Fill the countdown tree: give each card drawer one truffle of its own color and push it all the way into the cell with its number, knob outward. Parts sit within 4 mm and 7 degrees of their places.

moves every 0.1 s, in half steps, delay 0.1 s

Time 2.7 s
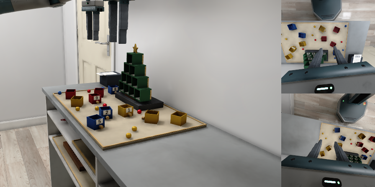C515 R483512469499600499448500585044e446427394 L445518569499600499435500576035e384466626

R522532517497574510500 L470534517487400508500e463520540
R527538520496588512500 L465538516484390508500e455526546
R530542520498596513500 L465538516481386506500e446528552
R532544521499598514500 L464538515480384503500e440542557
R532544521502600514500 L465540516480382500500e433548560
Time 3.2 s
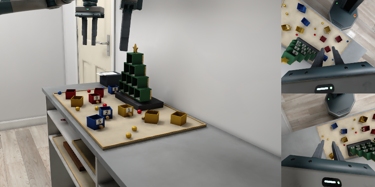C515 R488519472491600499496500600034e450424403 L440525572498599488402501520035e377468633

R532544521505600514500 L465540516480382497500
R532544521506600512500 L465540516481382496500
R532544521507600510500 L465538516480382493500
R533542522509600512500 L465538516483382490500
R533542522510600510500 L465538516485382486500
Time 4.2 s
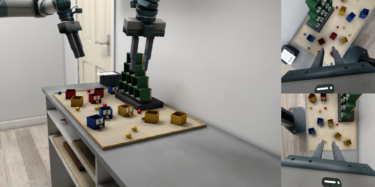C515 R501537481491596527596501529034e456426411 L428541578535593492476501403035e352480650

R530540517516592499500 L468536516500386480500e554518475
R526534515512582497500 L468536516502392481500e572514461
R522524511510564497500 L475526514505408484500
R516516509507546498500 L479518512504430488500
R508510506504528498500 L486512509503454492500
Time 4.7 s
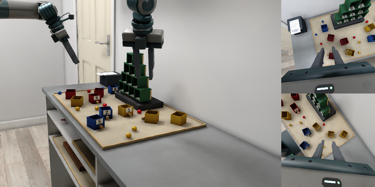C515 R507544484509593535597500475034e456422417 L422547581541589521544500410035e360484646

hold
R499500502501506498500 L493502502501488498500
hold
hold
hold
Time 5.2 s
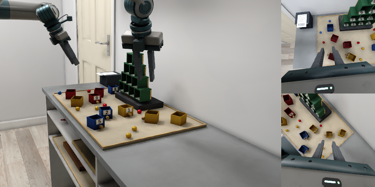C515 R508545484513593535594500466034e456420421 L421549582540587528558500418035e366486643

hold
hold
hold
R494494501 L494498501
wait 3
R496498502
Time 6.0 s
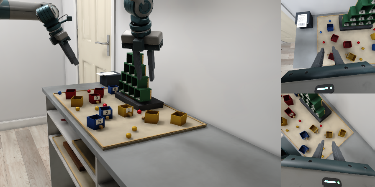C515 R508545484513593535594500466034e456420420 L421549582540587528558500418035e366486643

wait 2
B501496499
B502485495
B505469489
B507455484
B508446481
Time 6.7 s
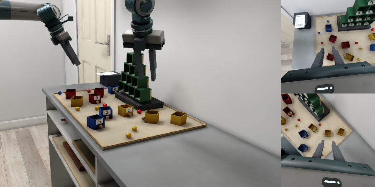C515 R510544479514593534594499465034e459420415 L425549578540587527556499417035e372486638

B508445480
B507450482
B505461486
B503476491
hold
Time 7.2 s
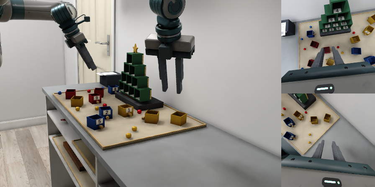C515 R528546447515593535591501459034e471420388 L449549551541588525551501414035e398486616

hold
hold
hold
hold
hold
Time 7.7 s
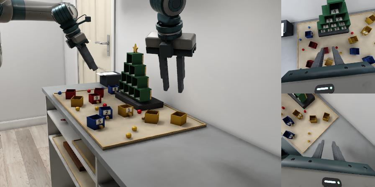C515 R528544446516593534591500459034e472420386 L449549550542587524551500414035e400486614

hold
hold
hold
L502510497496504505500
L510524490493510512500
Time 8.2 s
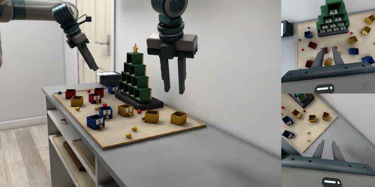C515 R529545445516593534591500458034e472420385 L450549549542587525551500414035e400486614

L523554482488520526500
L536580475481530538500
R497498500 L547604468476540552500
L552616464476544559500
L548612466479540554500
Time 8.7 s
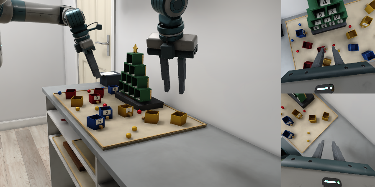C515 R529545445516593534591500458034e472420385 L455559546528595513539501408035e401491614

L539600472484534545500e548550453
L523574480490522530500e535538464
L511548488e524522475
L502526497498506506500
L500512500
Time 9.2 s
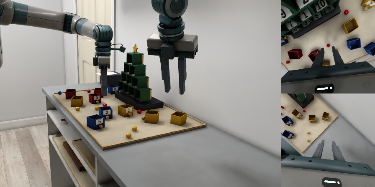C515 R529545444516593534591500458034e472420385 L462577541501600500519500402035e408499606

hold
hold
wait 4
L498496499
hold
hold
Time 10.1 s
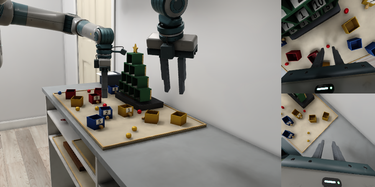C515 R529545445516593534591500458034e472420385 L463579541500600500518500402035e409500606

L499522502
L500546503
L499564502
L499566502
L497552500
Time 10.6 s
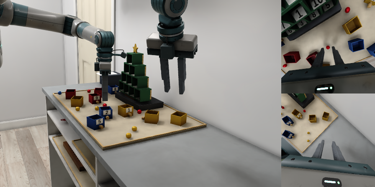C515 R529545445516593534591500458034e472420385 L463584541500600500518500402035e409503605

L497534500
hold
hold
hold
L497500500500500500481
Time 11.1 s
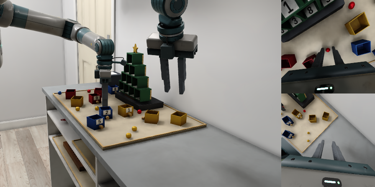C515 R529545445516593534591500458034e472420385 L463591541500600500518500402035e409507604

hold
hold
hold
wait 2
L499482502
L498466503
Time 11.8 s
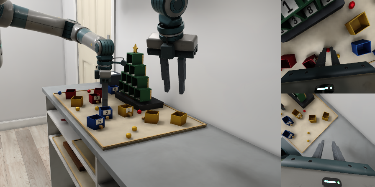C515 R529545445516593534591500458034e472420385 L463591541500600500518500402019e409508604

L494438515
L489422532500502500500
L476428565500506500500
L467444598500508500500
L458468626500510500500
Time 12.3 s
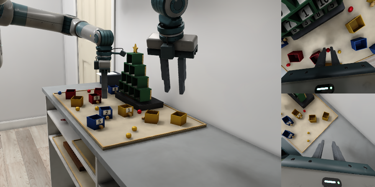C515 R529545444515593534591500458034e472420385 L461580546500600500516500401019e406502608

L453484647500510500500e394476578
L451494656500510500500e386482575
L449498654500510500500e388484566
L455502636500508500500e403486552
L465504611500508500500e425494536
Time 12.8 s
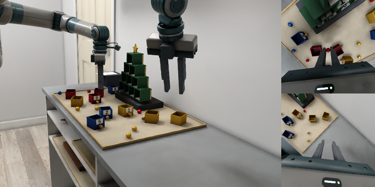C515 R529545445516593534591500458034e472420385 L453577573500600500510500400019e387497622

L476506575e450498523
L485506544
L492506521
hold
hold
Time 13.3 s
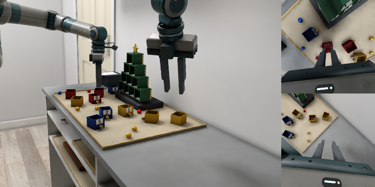C515 R529545445516593534591500458034e472420385 L449579585500600500507500400019e376496627

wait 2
L498506499
L500514500
L500530500
L500540500
L498546499
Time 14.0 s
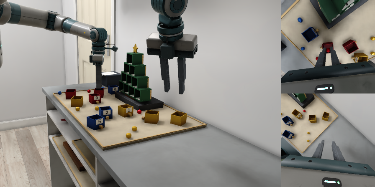C515 R529545445516593534591500458034e472420385 L449581586500600500507500400019e376497627

L498544499
L497536500
L497526500
L497514500
L498506499500498500510
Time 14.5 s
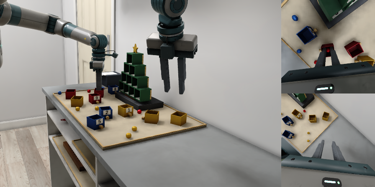C515 R529545445516593534591500458034e472420385 L449589586500600500507500400019e377502626

L498502499500498500503
L498498499
L497488500
L497476500
L497474500
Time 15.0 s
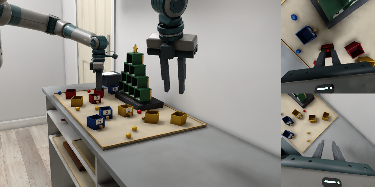C515 R529545445516593534591500458034e472420385 L449589585500600500508500400022e377502626

L497478500500502500504
hold
L500492500
L500486500500498500500
L500478500500494500500
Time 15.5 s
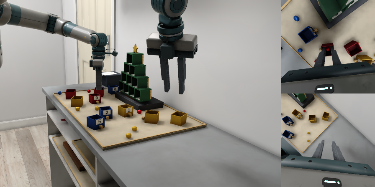C515 R529545445516593534591500458034e472420385 L449586586500600500507500400024e377500627

L499478502500482500500
L500484503500468500500
L506492505500442500500
L510496507500418500500e512504494
L514496508500392500500e512504494
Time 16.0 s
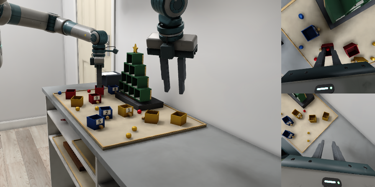C515 R529545445516593534591500458034e472420385 L450583586500600500521500402024e377500627

L516498509500374500500e512506494
L517498510501362498500
L518498513500358500500
L518498513500356500500
L519496514500356500500
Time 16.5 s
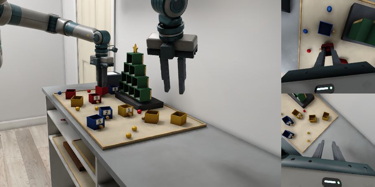C515 R529545445516593534591500458034e472420385 L453583588500600500584500446024e378501626

L517498510502364501500
L516498509502374501500e513508492
L511504508502396501500
L510508507501420498500
L506514505501448498500
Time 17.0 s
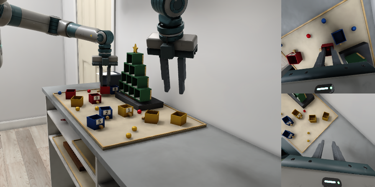C515 R529545445516593534591500458034e472420385 L457583590500600500596501529024e380503625

L503516502501470498495
L499514502
L497508500500494500500
hold
hold
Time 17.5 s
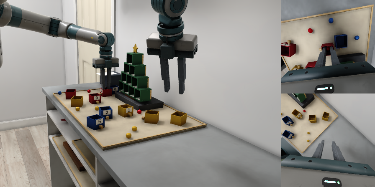C515 R529545445516593534591500458034e472420385 L458586591500600500587500550019e380505624

hold
L498486499
L497474500
L499458502
L497452500500502500500
L494456498502510501500
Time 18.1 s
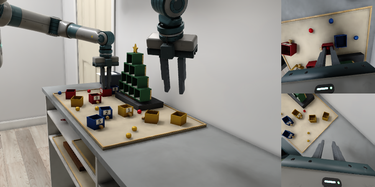C515 R529545445516593534591500458034e472420385 L458583591500600500586500550019e380504624

L489466494508526503500
L478480489516552505500
L469490482527580508500
L458498479535602506500e519474494
L455498476540618503510
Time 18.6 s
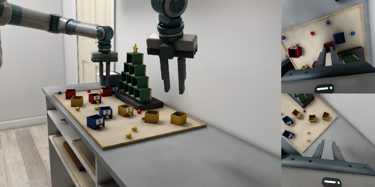C515 R529545445516593534591500458034e472420385 L455578589499600507595499531019e381500624

L452502474542626497500
L450502473543630490500
L453504472540630483500e446494525
L456508475536624479500e426498532
L468518479527606478500e424502528
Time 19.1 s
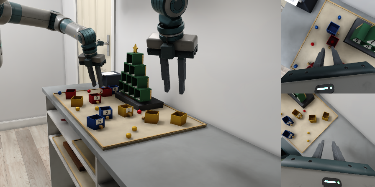C515 R529545445515593534591500458034e472420385 L447578585517594529588499453029e379497626

L482528487519582482500e429512524
L495532494510552487500
L503530500505528494500
L503520502502512497500
hold
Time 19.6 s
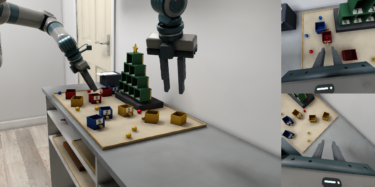C515 R528545445516593534591500458034e472420385 L444583582542587526552500415029e368498630

hold
hold
hold
L510512507498504499500
L520524513
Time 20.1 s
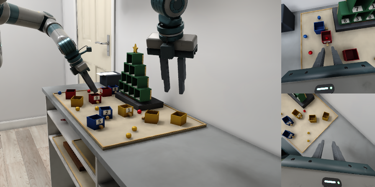C515 R529545445516593534591500458034e472420385 L444584583543587525551500414029e367499630

L527532518500504500500
L527530518
L520522513500502500500
L511514508
L506506505
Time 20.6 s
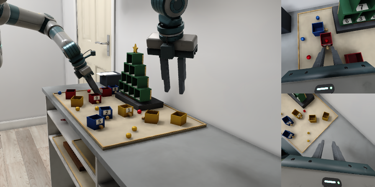C515 R529545445516593534591500458034e472420385 L449590586543587524549500413029e367502630

hold
hold
L498498499500500500472
hold
L497498500
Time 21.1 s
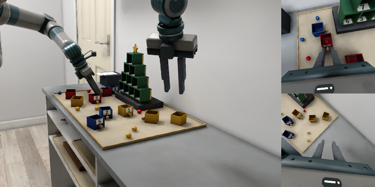C515 R529545445516593534591500458034e472420385 L450590586544587524549500413013e368502629

hold
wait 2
L498482499
L498466499e503476502
L500440493e505464504
L503426482e513454502
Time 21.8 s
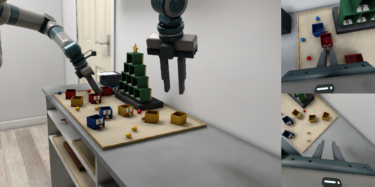C515 R529545445516593534591500458034e472420385 L450589586544587524549500413012e367501630

L510434467e532462494
L516452449
L523476430
L528492416
L530500413e594520455
